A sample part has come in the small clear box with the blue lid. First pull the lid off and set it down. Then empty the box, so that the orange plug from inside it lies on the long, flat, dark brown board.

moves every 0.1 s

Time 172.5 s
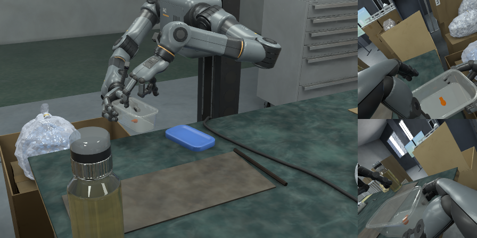C524 R457637573564529429426500433070t517505624i528592625m506590624r486543556e444618711 L473617556488599512574500567096t517513622i529395624m506393624r487460567e575595605

L501512501
L501520501e504503504
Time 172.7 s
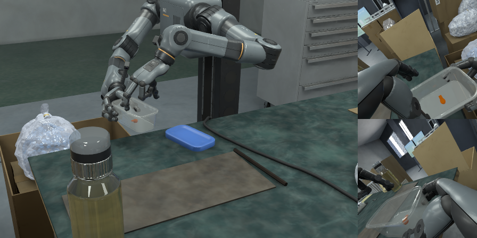C524 R457637573564529429425500433070t517505624i528592625m506590624r486543556e443618711 L473620556488599512575500567096t517513622i529395624m506393624r487460567e576596606

L501524500e504503504
L501522500
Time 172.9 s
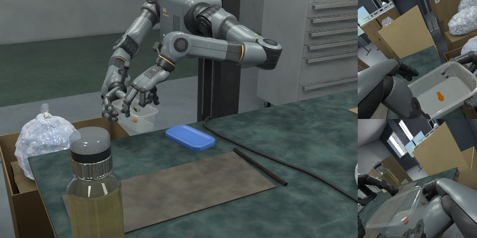C524 R457637573564529429425500433070t517505624i528592625m506590624r486543556e444618711 L474625556489599513575500567096t517513622i529395624m506393624r487460567e576597607

L500517501
L500509501
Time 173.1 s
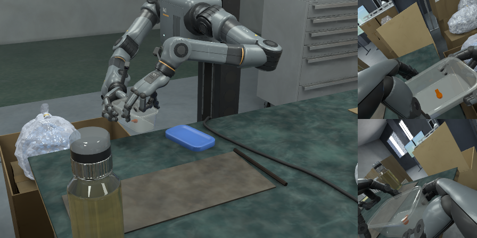C524 R457637573564529429425500433070t517505624i528592625m506590624r486543556e444618711 L474628556489599513575500567096t517513622i529395624m506393624r487460567e577598607

hold
L500500500
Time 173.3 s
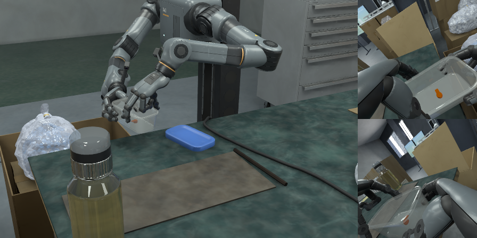C524 R457637573564529429425500433070t517505624i528592625m506590624r486543556e444618711 L474629556488599513574500567096t517513622i529395624m506393624r487460567e577598607

R500499500500500500500 Lt500494502i500501500m500503500
Lt500492502m500506500
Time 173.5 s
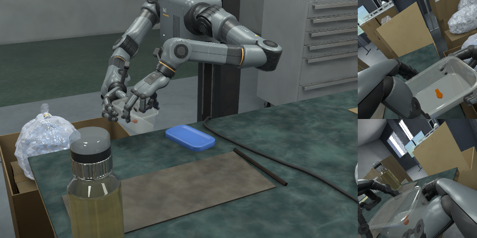C524 R457637573564529429426500433070t517504624i528592625m506590624r486543556e444618711 L474629556488599512574500567096t517511623i529396624m506395624r487460567e577598607

hold
Lt499498500m500506500
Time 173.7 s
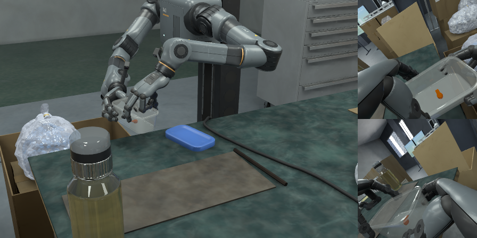C524 R457637573564529429426500433070t517504624i528592625m506590624r486543556e443618711 L474629556488599512574500567093t517507623i529397624m506399624r487460567e577598607

Lt499502499m500506500
hold
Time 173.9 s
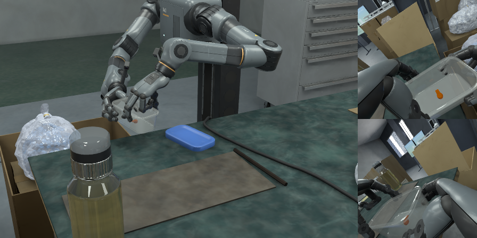C524 R457637573564529429426500433070t517504624i528591625m506590624r486543556e443618711 L474629556488599512574501567092t517508623i529397625m506403624r487460567e577598607

Lt500501500m500506500
Lm500505500
Lt500492502i500499500m500502500
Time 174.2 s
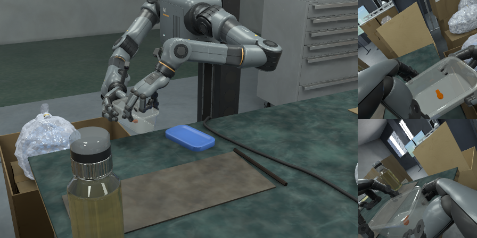C524 R458637573564529429426500433070t516504624i528591625m506590624r486543556e443618711 L474629556488599512574500567091t517509623i529398625m506405624r487460567e577598607

Rt506536495i499484500m499482498 Lt500487502i500502500m500503500r500500498
Lt500487502i500503501m500504500r500500497
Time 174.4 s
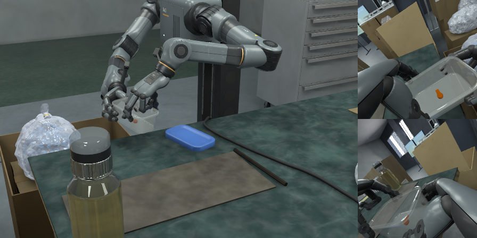C524 R457636573564529429426500433070t516504624i528591625m506590624r486543556e444618711 L474629556488599513574500567090t517507623i529398625m506405624r487460567e577598607

Li500505501m500507500
Lt500490501i500505501m500509500r500500497
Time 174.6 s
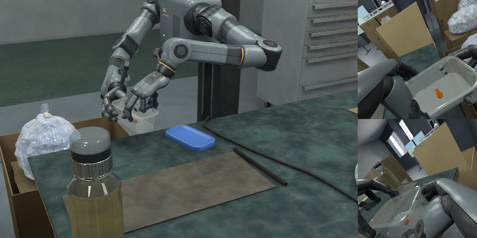C524 R457637573564529429426500433070t518504624i528592625m506590624r486543556e444618711 L474629556489599513575500567086t516504624i529399625m506404624r487460564e577598607

Lt501489501i500507502m500510500
Lt501487502m500510500r500499498
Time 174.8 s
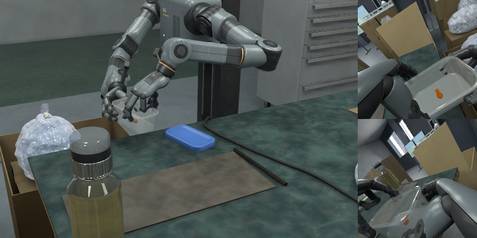C524 R457637573564529429426500433070t518504624i528592625m506590624r486543556e444618711 L474629556489599513575500567085t516504623i529399625m506405624r487460563e577598607

Rt503527498i499488500m499486499
Rt501509500i500496500m500495500 Lt501485502i500507502m500510500r500499498
Rt500499500i500501500m500501500 Lt501483502i500508502
Rt500499500i500501500m500501500 Lt501482502m500510500
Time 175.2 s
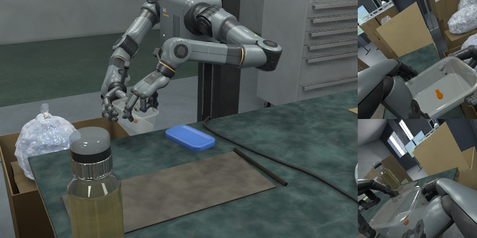C524 R457637573564529429426500433072t517503624i528592625m506590624r486543556e444618711 L474629556488599513575500567086t517505624i529399625m506406625r487459561e577598607

Rt500499500i500502500m500502500 Lt501480502i500508502m500511500r500500499
Rt500499500i500503500m500502500
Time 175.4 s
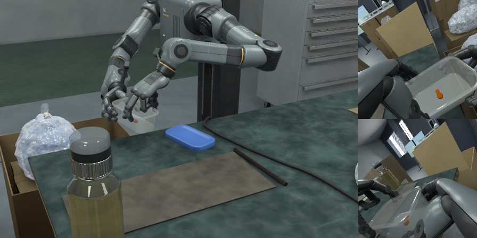C524 R457636573564529429426500433075t517501623i528593625m506591624r486543556e444618711 L474629556488599513574500567085t517505624i528399625m506406625r487459560e577598607

R500500501t500494500i501506500m500506500r500499502 Lt501478502i500509502m500512499r500499498
Rt501490500i501511499m500511500r500499505
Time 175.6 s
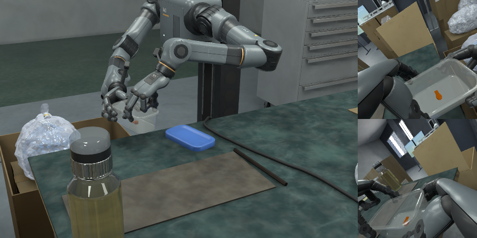C524 R457636573564529429426500433079t517499623i528596625m506593625r486543557e443618711 L474629556488599513574500567085t516504624i528399625m506406625r487458559e577598607

Rt500486498i501510499m500514500r500499505 Lt501476501i499511502m500512499
Rt500491498r500499505
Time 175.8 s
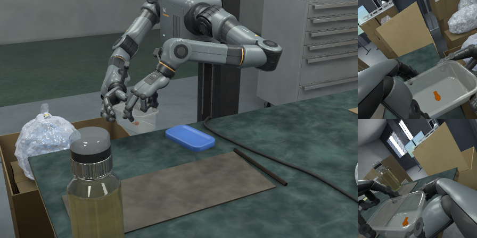C524 R457636573564529429425500433092t517493624i529603624m506600625r487542559e443618711 L474629556488599513574500567084t516504624i528400625m506407624r487458558e577598607

Rr500499505 Lt501474501m500513499r500500499
Rt500499500r500499505 Lt501473501i499511502
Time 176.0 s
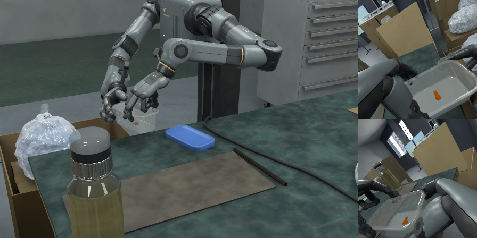C524 R457636573564529429425500433096t517487622i529606623m506607625r487541563e443618711 L474629556489599513575500567083t516503624i528401625m506407624r487458558e577598607

hold
hold
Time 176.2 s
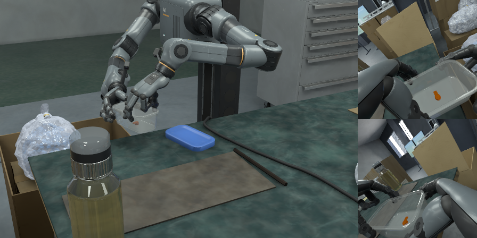C524 R457637573564529429425500433096t517487622i529606623m506607625r487541566e443618711 L474629556489599512575500567083t516503624i528401625m506407624r487458557e577598607

hold
R496499504
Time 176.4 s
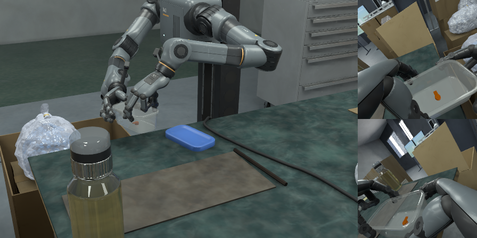C524 R457636573564529429426500433096t517487622i529606623m506607625r487541566e443618711 L474629556489599512575500567083t516503624i528401625m506407624r487458557e577598607

R492497509
R485495518 L502498496500501499500
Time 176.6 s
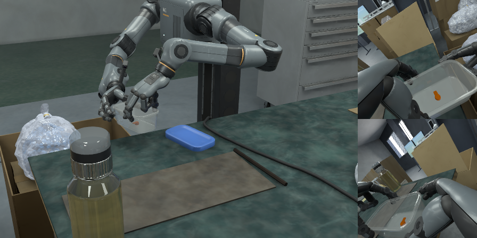C524 R455636576564529429425500433096t517487622i529606623m506607625r487541566e440617712 L474629556489599513575500567083t516503624i528401625m506407624r487458557e577598607

R481491527 L505496488500502496500
R482483534500499500500 L510493474499504492500
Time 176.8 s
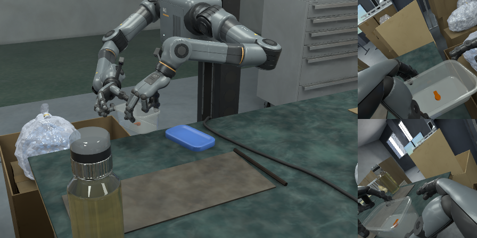C524 R452634580563529428425500434096t517487622i529606623m506607625r487541566e432613717 L475628554491599513575498566083t516503624i528401625m506407624r487458557e576597606

R485476538e450439526 L515490461498506488500
R488470541e459434528 L520487451498508485500
